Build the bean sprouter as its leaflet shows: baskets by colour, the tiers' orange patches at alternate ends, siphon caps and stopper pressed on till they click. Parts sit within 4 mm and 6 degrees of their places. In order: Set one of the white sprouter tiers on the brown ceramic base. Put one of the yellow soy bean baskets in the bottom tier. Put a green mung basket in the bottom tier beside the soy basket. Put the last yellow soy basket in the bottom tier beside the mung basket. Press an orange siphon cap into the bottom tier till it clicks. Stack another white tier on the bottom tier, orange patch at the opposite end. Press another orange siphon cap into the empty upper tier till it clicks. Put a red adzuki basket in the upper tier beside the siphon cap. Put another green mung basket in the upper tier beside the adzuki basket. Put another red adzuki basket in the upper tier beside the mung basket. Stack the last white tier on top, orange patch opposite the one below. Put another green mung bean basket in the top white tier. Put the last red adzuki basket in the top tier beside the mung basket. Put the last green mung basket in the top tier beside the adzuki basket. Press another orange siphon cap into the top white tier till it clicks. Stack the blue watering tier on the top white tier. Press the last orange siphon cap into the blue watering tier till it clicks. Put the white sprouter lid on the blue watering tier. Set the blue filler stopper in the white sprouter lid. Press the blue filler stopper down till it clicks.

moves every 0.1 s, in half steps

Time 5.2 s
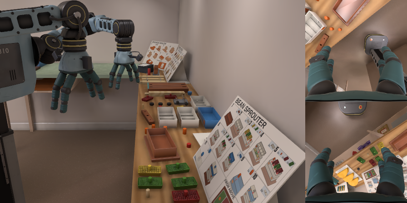C518 R453555415500600500556500583112t519434631i519566631m481566631r481434631e386512379 L474568510500600500444500417112t519566631i519434631m481434631r481566631e423511568

R496498499 L496498499
R496494499 L497492501
R496480499e502482504 L497478501e503484499
R497462501e502466504 L497460501e503466499
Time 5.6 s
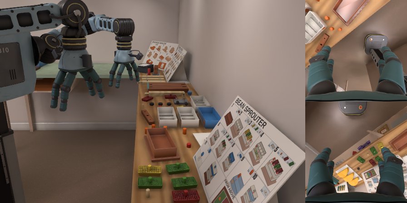C518 R453553415500600500556500583112t519434631i519566631m481566631r481434631e386511379 L474565511500600500444500417112t519566631i519434631m481434631r481566631e423510568

R497446501e502450504 L496446499e503452499
R496438499e502446504 L496440499e503448499
R496440499e502446504 L496440499e503448499
R496450499e502450501 L497450498e503450499
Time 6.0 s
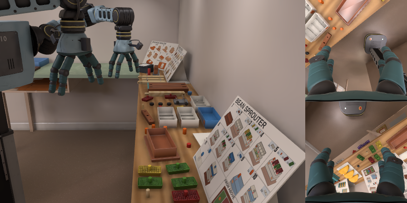C518 R453543415500600500556500583112t519434631i519566631m481566631r481434631e386502379 L474555511500600500444500417112t519566631i519434631m481434631r481566631e423501568

R497468498e503462499 L498468499e503458499
R497486498 Le503478499
hold
L496498499
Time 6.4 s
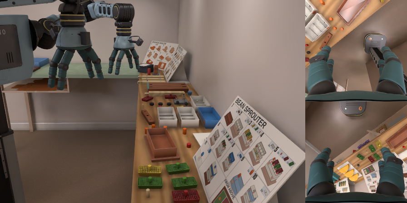C518 R453540414500600500556500583112t519434631i519566631m481566631r481434631e386497379 L474553510500600500444500417112t519566631i519434631m481434631r481566631e423496568

hold
hold
hold
B501502502
B503506509
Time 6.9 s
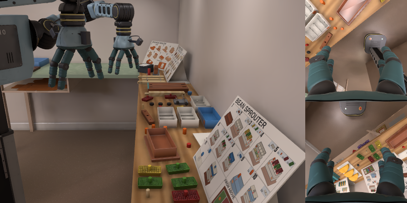C518 R453540415500600500556500583112t519434631i519566631m481566631r481434631e386497379 L474552511500600500444500417112t519566631i519434631m481434631r481566631e423496569

B506512518
B508518527
R503500507 B511524535
B513530543
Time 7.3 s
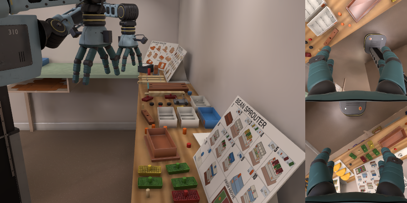C518 R466540430500600500548500588112t519434631i519566631m481566631r481434631e400497387 L478552527500600500452500412112t519566631i519434631m481434631r481566631e422496578

B515535551
B517540558
B519544564
B520547569
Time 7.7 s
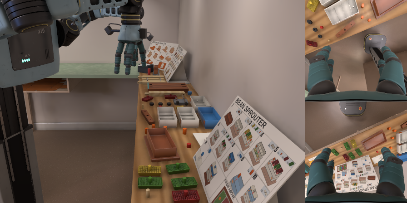C518 R488540463500600500532500595112t519434631i519566631m481566631r481434631e429497408 L481552561500600500468500405112t519566631i519434631m481434631r481566631e418496600

B520550573
B521553577
B522555580
B523556581
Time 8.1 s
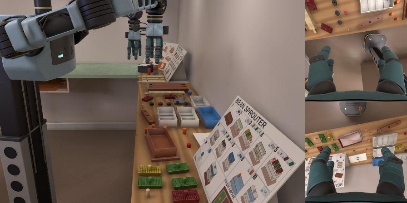C518 R506540511500600500508500600112t519434631i519566631m481566631r481434631e461497442 L477552605500600500492500400112t519566631i519434631m481434631r481566631e406496627

B523557581
B523557581
B522555580
B521553577
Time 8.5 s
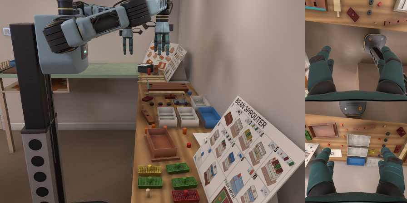C518 R513540564500600500484500599112t519434631i519566631m481566631r481434631e486497486 L462553648500600500516500401112t519566631i519434631m481434631r481566631e387496652

B520551573
B520548569
B519544564
B517539558
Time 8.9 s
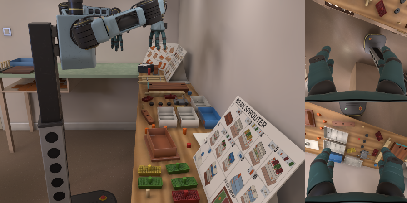C518 R508540609500600500464500593112t519434631i519566631m481566631r481434631e498497528 L441553680500600500536500407112t519566631i519434631m481434631r481566631e367496669

B515534551
B513529543
B511524535
B508519527
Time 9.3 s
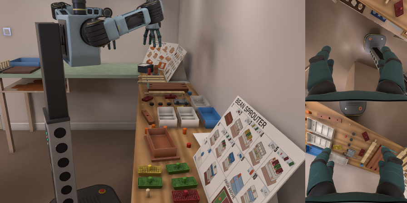C518 R501540634500600500453500588112t519434631i519566631m481566631r481434631e501497556 L425553697500600500547500412112t519566631i519434631m481434631r481566631e352496678

B505513518
B503506509
hold
hold
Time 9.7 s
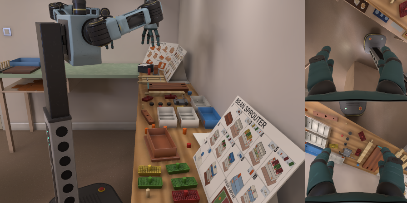C518 R499540639500600500451500587112t519434631i519566631m481566631r481434631e501497563 L422552700500600500549500413112t519566631i519434631m481434631r481566631e348496680

hold
hold
hold
hold
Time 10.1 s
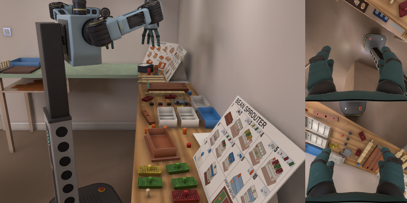C518 R499540639500600500451500587112t519434631i519566631m481566631r481434631e501497563 L422553700500600500549500413112t519566631i519434631m481434631r481566631e348496680

hold
hold
hold
hold
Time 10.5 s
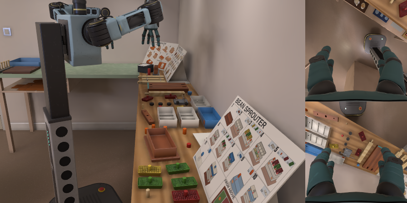C518 R499540639500600500451500587112t519434631i519566631m481566631r481434631e501497563 L422552700500600500549500413112t519566631i519434631m481434631r481566631e348496680

R499498494
R497498493
hold
hold
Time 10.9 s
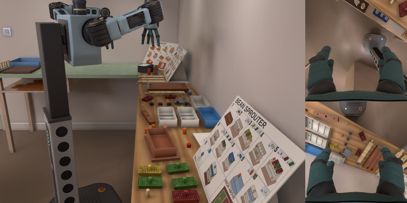C518 R499540639500600500451500587112t519434631i519566631m481566631r481434631e501497563 L422553700500600500549500413112t519566631i519434631m481434631r481566631e348496680

hold
hold
hold
hold
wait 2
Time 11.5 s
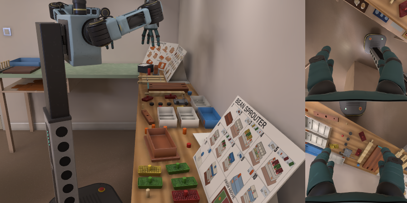C518 R499540639500600500451500587112t519434631i519566631m481566631r481434631e501497563 L422553700500600500549500413112t519566631i519434631m481434631r481566631e348496680

R506516477500514500500t500505500i500495500m500495500r500505500 L517496485500508500500
R510534456500530500500 L535494473500516500500
R519560430500548500500t500505500 L559498453500524500500
R525576413500562500500t500504500i500496500m500496500r500504500 L570506436500532500500
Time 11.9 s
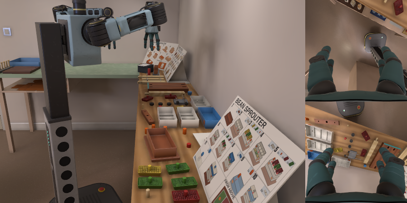C518 R501547631501600500469500595105t519440631i519561631m481561631r481439631e506499556 L429552695500600500540500408112t519566631i519434631m481434631r481566631e352500685

R529588401500572500500t500501500i500499500m500499500r500501500e543528406 L565520426500534500500
R527592397499576502500t500510502i500485503m500485503r500515503e535528403 L553532422501534498500
R525594396499576502500t500502500i500498500m500498500r500502500e527530404 L536536430501528498500e568616525
R523592395499576502500t500510501i500485502m500485502r500515502e521532405 L521532441501524498500e543558512
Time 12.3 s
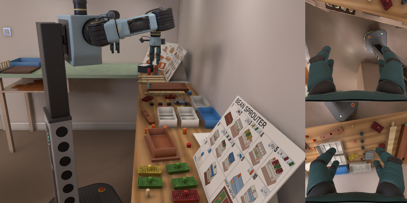C518 R507564614500600500515500599092t519446632i519553633m481553633r481447633e513504539 L439558683500600500521500402112t519566631i519434631m481434631r481566631e366525694

R525592396500576500500t500497499i500504499m500504499r500496499e514536405 L509520462
R526592394499576502500i500504498m500504498r500496498e507536408
R527592397499576502500e500534411
R528594398499576502500
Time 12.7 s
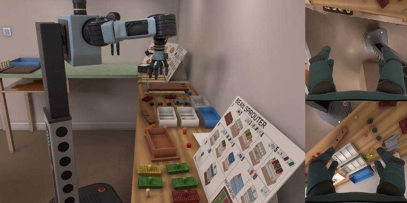C518 R512580595500600500559500581096t519443632i519556631m481556631r481444631e515510522 L439560680500600500517500401112t519566631i519434631m481434631r481566631e368527695

R528594398500576500500
R527592397500576500500i500501500m500501500r500499500
R527592397500576500500
R526590399498574499500
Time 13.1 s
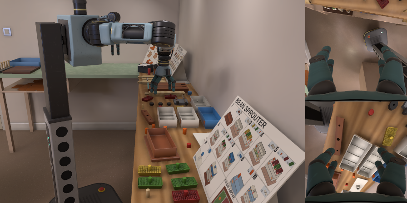C518 R517597578500600501589500545098t519443631i519557631m481557631r481443631e512518506 L440559680500600500517500401112t519566631i519434631m481434631r481566631e368527695

R523584407498568499500
R519576419498560499500
R513566441500550500500e484520470
R509556462500540500500e493512488
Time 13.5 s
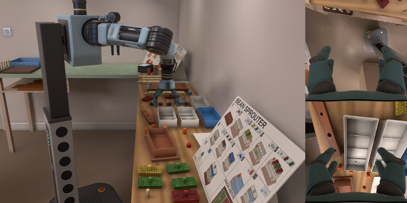C518 R521611565500600500599500510098t519443631i519557631m481557631r481443631e508523497 L440559679500600500517500401112t519566631i519434631m481434631r481566631e368527695

R504536481
R500516493498510499500
R499504497
hold
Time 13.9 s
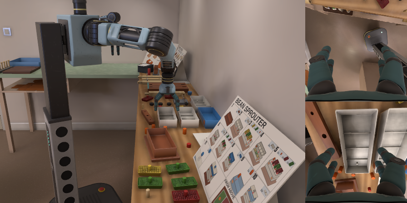C518 R522614563500600500600500503098t519443631i519557631m481557631r481443631e508524497 L440560680500600500517500401112t519566631i519434631m481434631r481566631e368527695

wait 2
L497498498
R499498502 L495498497
hold
R499498502
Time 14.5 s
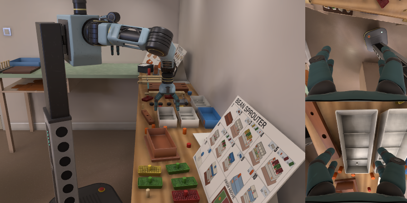C518 R522614563500600500600500503098t519443631i519557631m481557631r481443631e508524497 L439559679500600500517500401112t519566631i519434631m481434631r481566631e367526695

hold
hold
R498500499
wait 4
R496516502503500499500
R495534504503498499500
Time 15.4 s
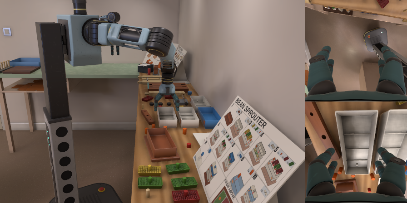C518 R522616564500600500600500503098t519443631i519557631m481557631r481443631e508524497 L439559679500600500517500401112t519566631i519434631m481434631r481566631e367526695

R495546504
R496546502t500504500i500495500m500495500r500505500
R497532501
R498516499i500495500m500495500r500505500
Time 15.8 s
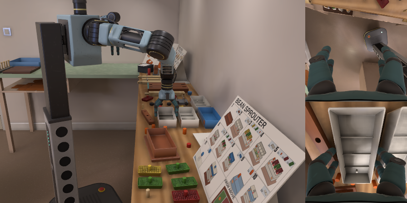C518 R521623564500600500600500504091t519446632i519554631m481554631r481446631e509527500 L439559679500600500517500401112t519566631i519434631m481434631r481566631e367526695

Rt500504500i500495500m500495500r500505500 L497500498
Ri500495500m500495500r500505500
Rt500504500i500499500m500499500r500505500
Rt500502500i500494501m500494501r500506501
Rt500509501i500483501m500483501r500516501
Rt500516501i500472500m500472500r500526500
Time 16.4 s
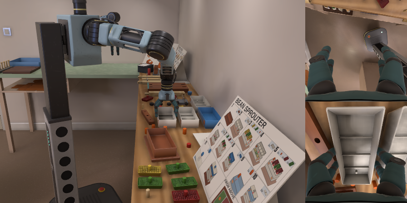C518 R521624564500600501600500504085t519450631i519550631m481550631r481450631e509528500 L439560679500600500517500401112t519566631i519434631m481434631r481566631e367526695

Rt500517500i500471499m500471499r500528499
R498494499t500517500r500528499
R498470499
R499438497500498500500
R501408488500496500500
